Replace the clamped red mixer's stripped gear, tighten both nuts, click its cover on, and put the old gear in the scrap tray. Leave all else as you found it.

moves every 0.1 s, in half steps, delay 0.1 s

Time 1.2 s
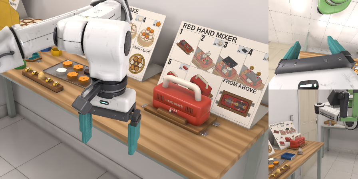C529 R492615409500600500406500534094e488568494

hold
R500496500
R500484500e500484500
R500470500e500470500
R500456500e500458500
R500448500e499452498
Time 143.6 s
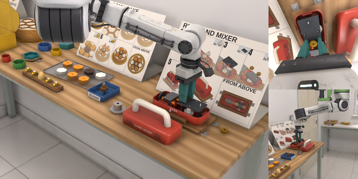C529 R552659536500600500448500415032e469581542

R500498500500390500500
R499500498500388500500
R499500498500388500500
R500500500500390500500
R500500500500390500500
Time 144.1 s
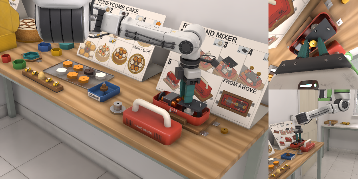C529 R552659536500600500545500411032e467590540

R500500500500388500500e498542484
R500500500500390500500
R500500500500390500500
R500498500501390502500
R499500498501388502500
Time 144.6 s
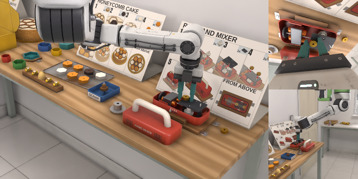C529 R552659536501600500598499482032e466599536

R500500497500388500500
R500500500500396500500
R500500500500436500500
R500500500500476500500
hold
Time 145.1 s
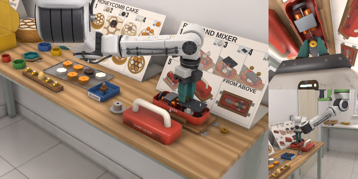C529 R552659536500600500575500566032e467608531

R500498500500500500469
hold
hold
hold
hold
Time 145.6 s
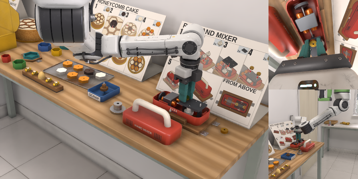C529 R552659536500600500575500566024e467608531

R500500500
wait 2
R500500500500546500500
R500500500500592500500
R500500500500610500500e498464520
R500500500500610500500
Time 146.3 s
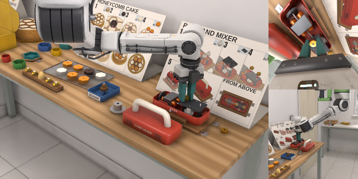C529 R552659536500600500596500530024e466604534

R500500500500610500500
R500500500500612500500
R500500500500612500500
R500500500502610499500
R500500500502610499500
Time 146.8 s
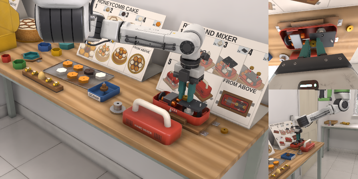C529 R552659536500600500568500427024e467592539

R500500500500610500500
R500500500500612500500e505470509
R500500500500612500500
R500500500500610500500
R500500500500610500500
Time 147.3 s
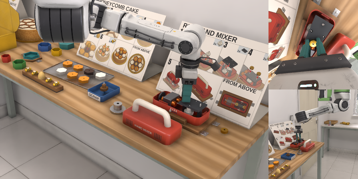C529 R552659536500600500483500401024e468584542

R500500500500612500500
R500500500500612500500
R500500500500610500500e508478504
R500500500500610500500
R500500500500610500500
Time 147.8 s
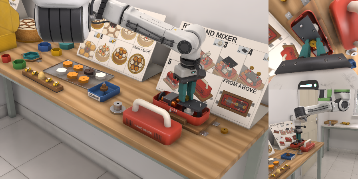C529 R552659536500600500404500472024e470575544

R500500500500612500500
R500500500500612500500
R500500500500610500500
R502500499500610500500e508484501
R503500500500612500500
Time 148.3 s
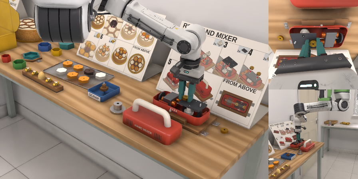C529 R552659536500600500426500567024e473568544

R503500500500612500500
R501500502500604500510
R500500500499566498508
hold
R502500499
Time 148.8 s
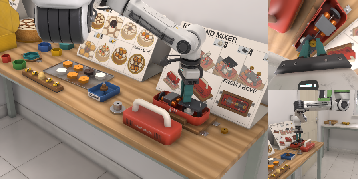C529 R552659536500600500487500599031e474564544

R502500499500500500500
hold
hold
R500498500
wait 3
R500500500500454500500
R500500500500408500500
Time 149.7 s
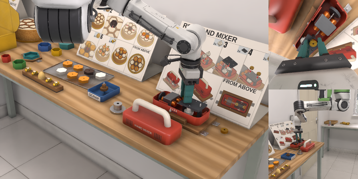C529 R552659536500600500484500599032e474565544

R500500500500390500500
R500498500500390500500e489528499
R500500500500390500500
R498500501500390500500
R500500500500390500500
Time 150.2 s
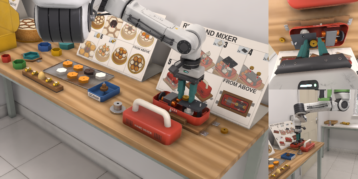C529 R552659536500600500408500540032e472571544

R499498498500388500500
R499500498500388500500
R500500500500390500500
R500500500500390500500e491534495
R500500500500388500500
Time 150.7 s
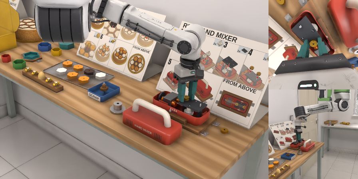C529 R552659536500600500418500443032e469578543

R500500500500388500500
R500498500500390500500
R500500500500390500500
R500500500500390500500
R500500500500390500500e493540488
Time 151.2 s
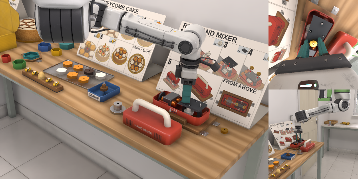C529 R552659536500600500506500400032e468586541

R499500498500388500500
R499500498500388500500
R500498500500390500500
R500500500500390500500
R500500500500390500500
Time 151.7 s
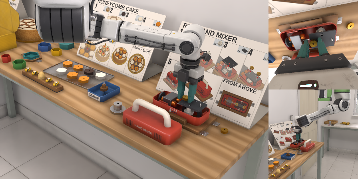C529 R552659536500600500583500444032e466594538

R502500499500390500500
R502500499500388500500
R500500500500388500500
R499500498500398500500e504544476
R499500498500436500500
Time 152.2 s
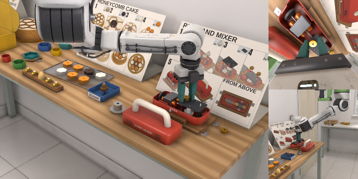C529 R552659536500600500586500550032e466607532

R500498500500476500500
hold
R500500500501500502468
hold
hold
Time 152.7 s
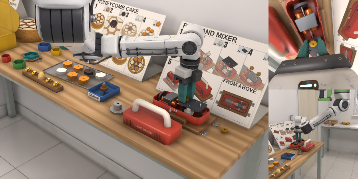C529 R552659536500600500575500566032e467608531

hold
hold
hold
hold
hold
R500498500500546500500
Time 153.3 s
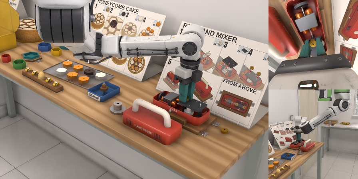C529 R552659536500600500575500566023e467608531

R500498500500590500500
R500498500500610500500
R500498500500610500500
R500498500500610500500
R500498500500612500500
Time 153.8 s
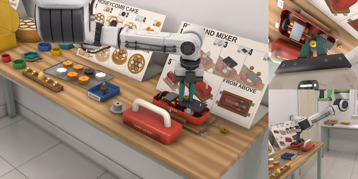C529 R552659536500600500598500480023e466598537

R500498500500612500500
R500498500500610500500e504468512
R500498500500610500500
R500498500500612500500
R500498500500612500500
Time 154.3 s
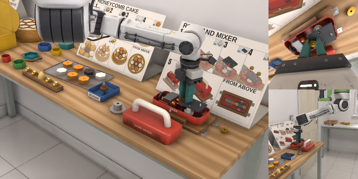C529 R552659536500600500533500406023e467588541

R500498500500610500500
R500498500500610500500
R500498500500610500500
R500498500500612500500e506476505
R500498500500612500500
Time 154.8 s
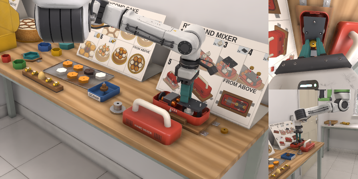C529 R552659536500600500437500422023e469579543

R500498500500610500500
R500498500502610499500
R500498500502612499500
R500498500500612500500
R502498499500610500500
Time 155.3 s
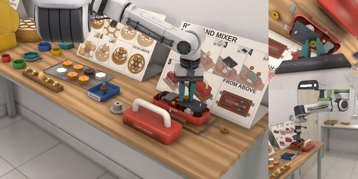C529 R552659536500600500401500513023e471571544

R502498499500610500500e511480501
R500498500500612500500
R500498500500612500500
R500498500502610499500
R502498499502602499510
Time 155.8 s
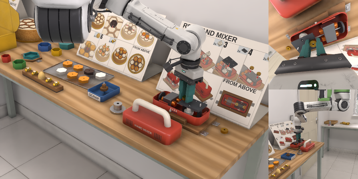C529 R552659536500600500459500591023e474565544

R502498499500566500508
R502498499500526500500
hold
R498500501
hold
hold
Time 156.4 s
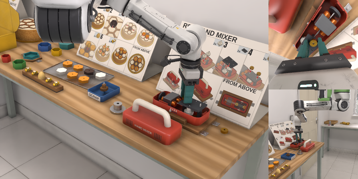C529 R552659536500600500487500599033e475563544

hold
hold
hold
hold
R500500500500454500500
R500500500500410500500e487522500
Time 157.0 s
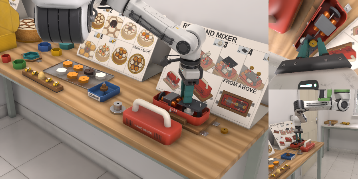C529 R552659536500600500475500597031e475564544

R500498500500390500500
R500498500500390500500
R499500498500390500500
R500500500500388500500
R500500500500388500500
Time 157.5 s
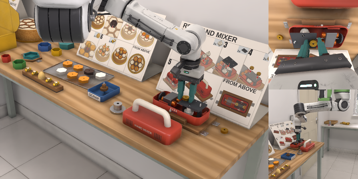C529 R552659536500600500405500530031e472570544

R500500500500390500500e488530497
R500498500499390498500
R499500498500390500500
R500500500500388500500
R500500500500388500500
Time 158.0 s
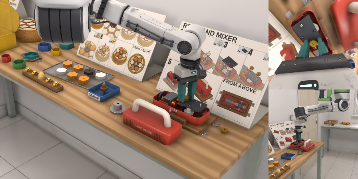C529 R552659536500600500424500434031e470577543

R500498500500390500500
R500498500500390500500e491536492
R500500497500390500500
R499500498500388500500
R500500500500388500500
